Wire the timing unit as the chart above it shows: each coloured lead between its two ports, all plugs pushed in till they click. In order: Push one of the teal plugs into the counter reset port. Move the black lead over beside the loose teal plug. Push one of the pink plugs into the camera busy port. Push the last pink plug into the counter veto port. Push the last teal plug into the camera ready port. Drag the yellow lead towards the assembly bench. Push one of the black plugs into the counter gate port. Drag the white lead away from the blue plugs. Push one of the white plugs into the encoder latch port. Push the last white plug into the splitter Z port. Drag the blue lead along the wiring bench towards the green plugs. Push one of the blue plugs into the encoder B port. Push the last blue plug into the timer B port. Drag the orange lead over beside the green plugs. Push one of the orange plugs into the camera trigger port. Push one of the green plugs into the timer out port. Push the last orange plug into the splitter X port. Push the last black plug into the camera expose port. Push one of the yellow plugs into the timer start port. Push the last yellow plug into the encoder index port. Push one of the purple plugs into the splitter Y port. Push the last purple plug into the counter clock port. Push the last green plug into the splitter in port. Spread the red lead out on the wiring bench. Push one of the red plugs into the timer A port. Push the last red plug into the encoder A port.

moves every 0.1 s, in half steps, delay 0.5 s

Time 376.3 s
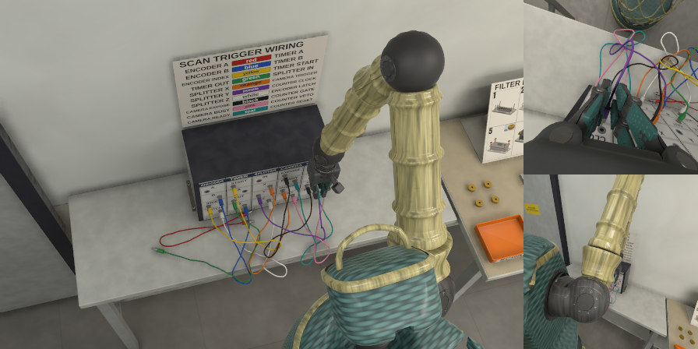C560 R554878454499600503403500477011e576705428

R497498503498496499500
R497498510498494499500
R497500510498496499500
R498500508
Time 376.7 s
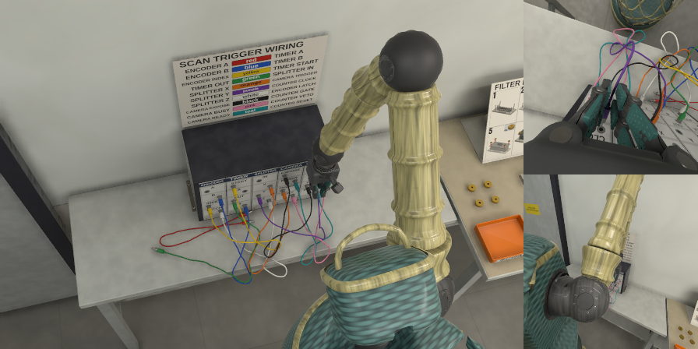C560 R553878455499600503403500477011e576705428

R495498509
R495498509
R496500511
R497500516
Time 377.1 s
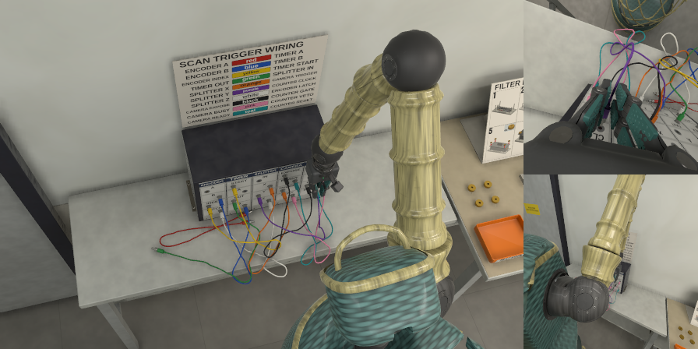C560 R553878456499600502403500474011e578706429

R497500518
R495500517e510504507
R495502517e505504506
R498502514504500501500e494500498
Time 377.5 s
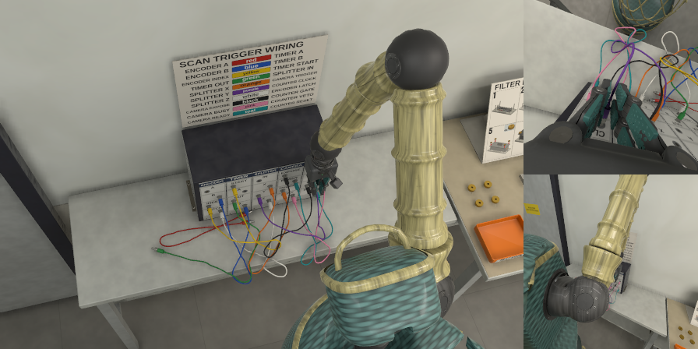C560 R552878458499600502403500474011e579707430

Re492500498
R497500510
hold
hold
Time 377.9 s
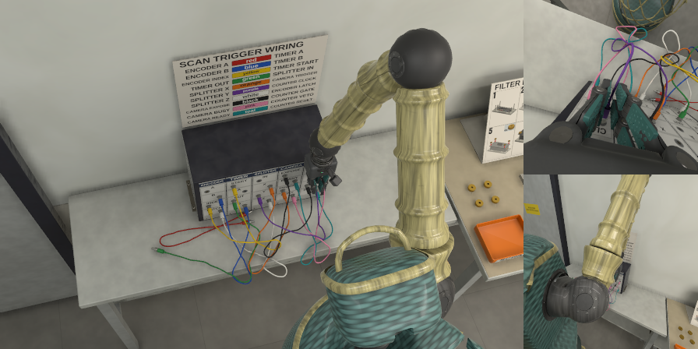C560 R552878460499600501403500474011e581708432

R498500506
R499500504502500501510
R499500502
hold
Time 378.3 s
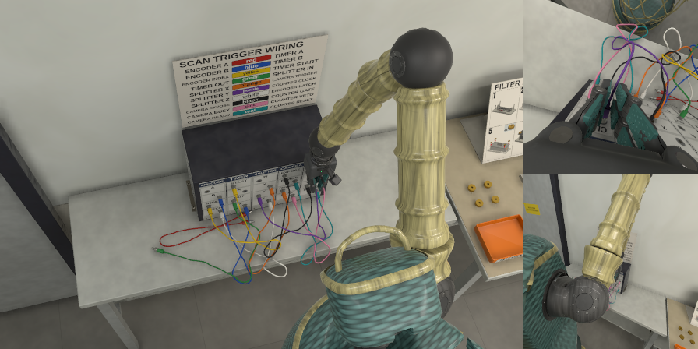C560 R552878460499600501403500474011e581708432

hold
hold
R500490494
R502480488
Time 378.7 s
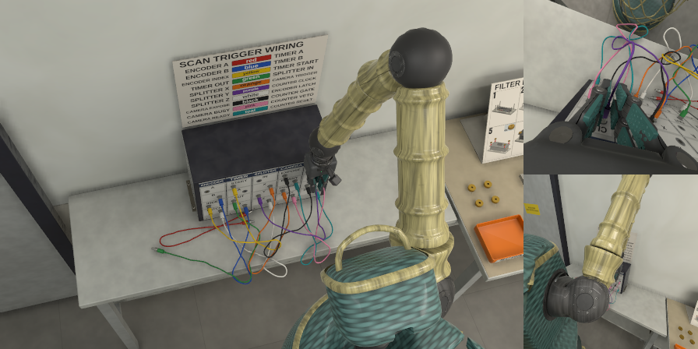C560 R552878460499600502404500474021e581707432

R502468480
R495458469
R470448455500498500500
R439444448500494500513
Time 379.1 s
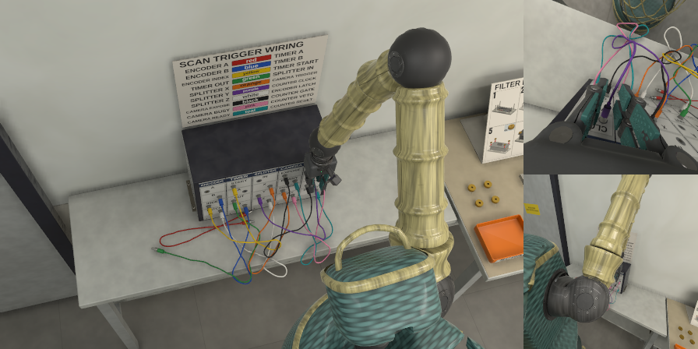C560 R552878460499600502404500474022e581707431

R406460451500484500500
R387482459498472499500
R380496468496466499500
R379502471498464501500e445520515
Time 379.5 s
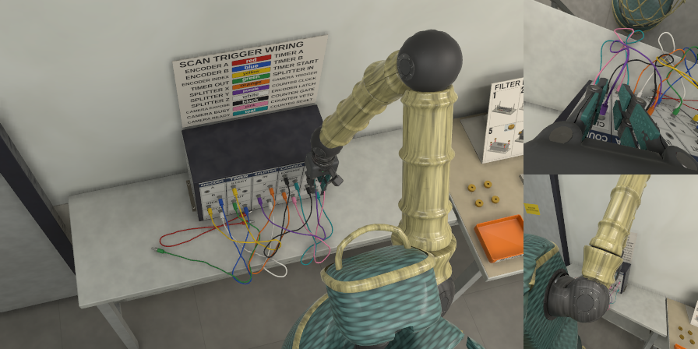C560 R551870454499600502404500474022e584700421

R378508469498464501500e442526520
R378510469498464501500e437532521
R377516473499464502500e433536521
R376522475499464502500e428540524
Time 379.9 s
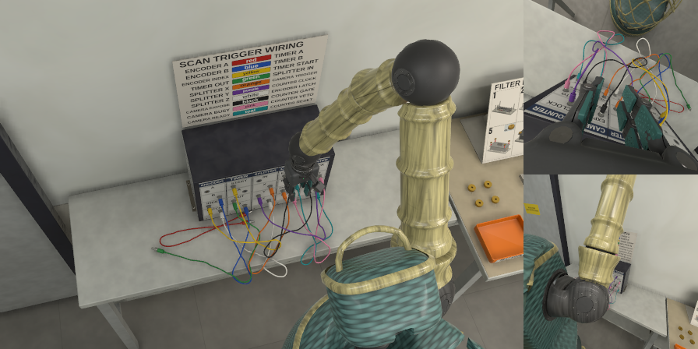C560 R530863444499600502409500459035e573698415

R380532474498466501500e423548525
R382540475498466501500e420556524
R387550474500466500500e414562522
R391558475499468502500e413568519
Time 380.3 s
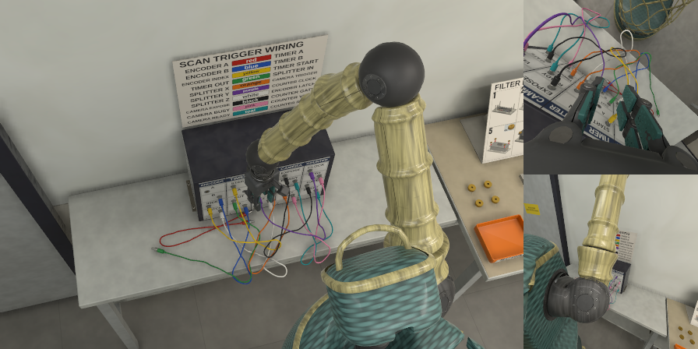C560 R504865438500600501423501436035e558704418

R396570477499472502500e411574517
R402578478499474502500e412582515
R410586481499476502500
R420594482499482502500
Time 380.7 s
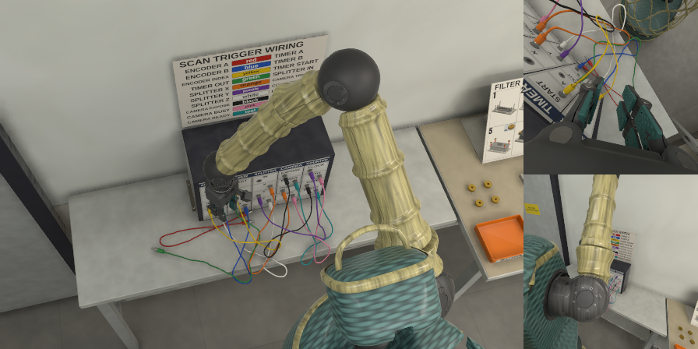C560 R481871433500600500440500420035e544712422

R434600484499490502500
R447600488
R469584493
R489562496
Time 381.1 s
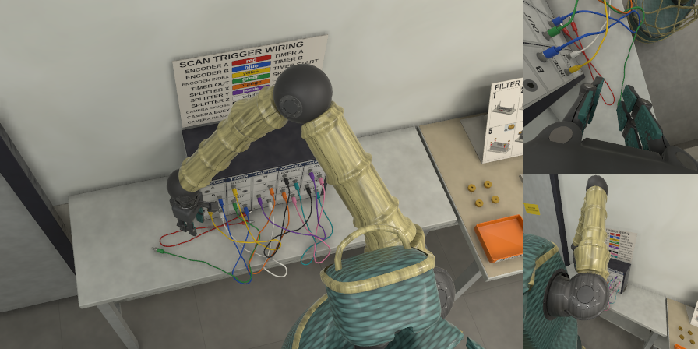C560 R455888427501600500461500408035e520733426

R496534499
hold
R500502500
hold
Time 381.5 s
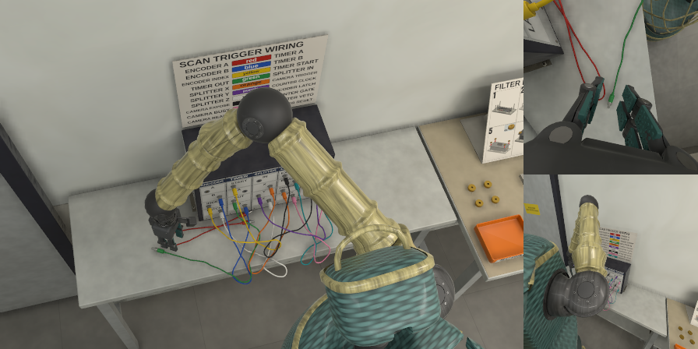C560 R442909424501600499467500406035e505752425

hold
hold
R495518494500498500491e491516501
R493534489502496501500e484528499
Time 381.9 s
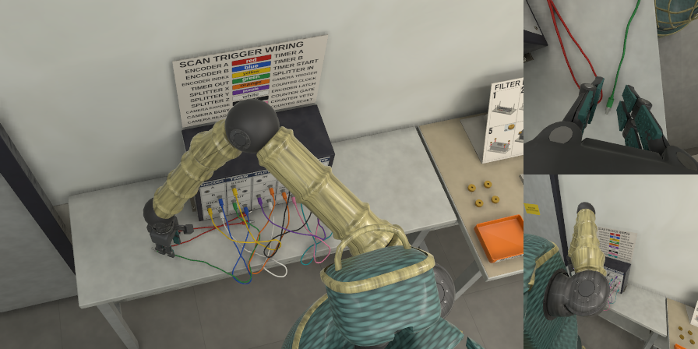C560 R441915424500600500467500406035e503755425

R494536492e482528497
R497530497500500500500e487522496
R501524498
R500516500
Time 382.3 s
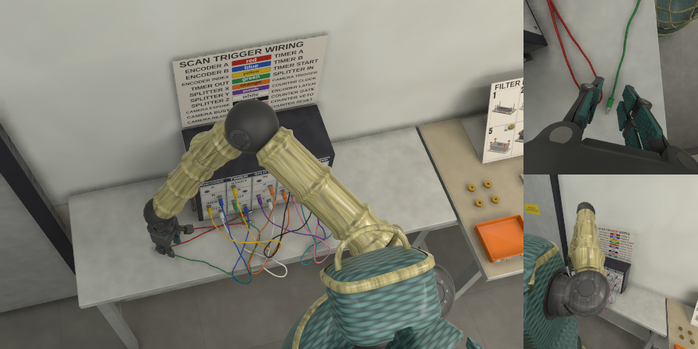C560 R441917424500600500467500405033e502756425

R500508500
R500506500500500500475
hold
hold
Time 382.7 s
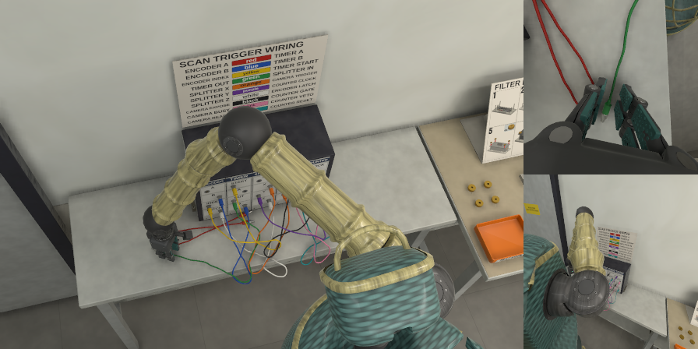C560 R440924423500600500468500405026e499762425

R501506498
R501504498
R501496498
R501486498
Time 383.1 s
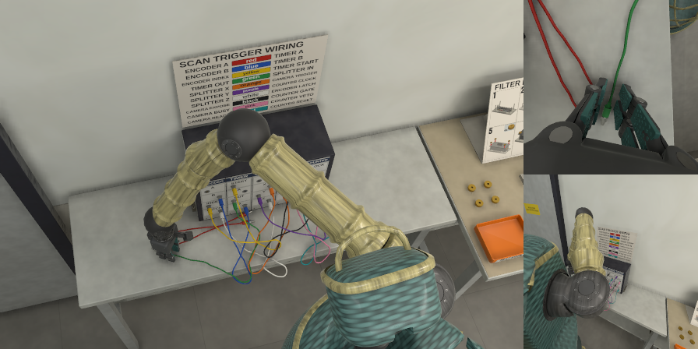C560 R440925423500600501468501405012e498762424

R500466500
R502446501
R508418500
R514396502
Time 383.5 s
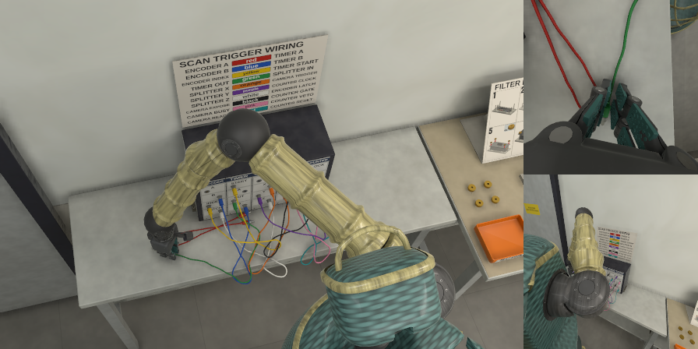C560 R440924423500600501468501405012e498762424

R524386503e565414507
R536386505500504500500e573414508
R550390507500514500500e578410499
R560394508498522499500e581412489
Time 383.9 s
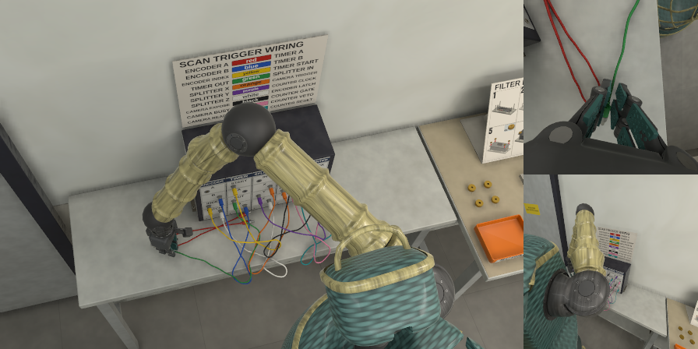C560 R440915423500600500468500405012e501757424

R570402509499530498500e582414483
R581410510499536498500e586418480
R592422513501540498500e585422474
R602434514501544498500e585430469
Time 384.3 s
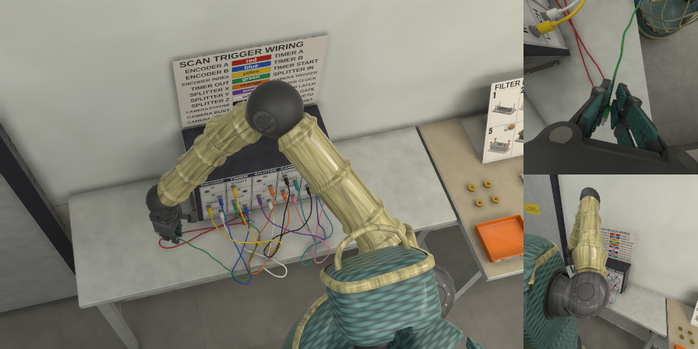C560 R448888424499600501464501407012e518732423

R610452515499548498500
R616466517499552498500
R619482520501554498500
R621494522501554498500
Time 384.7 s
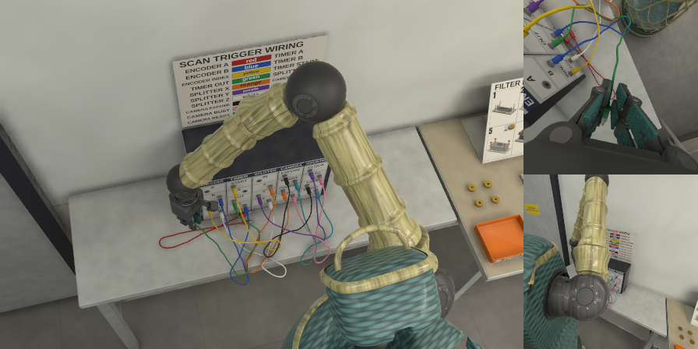C560 R463870426499600501444500417012e532718420

R617510527501552498500
R607528535501544498500
R574554546501526498500
R541574552501510498500
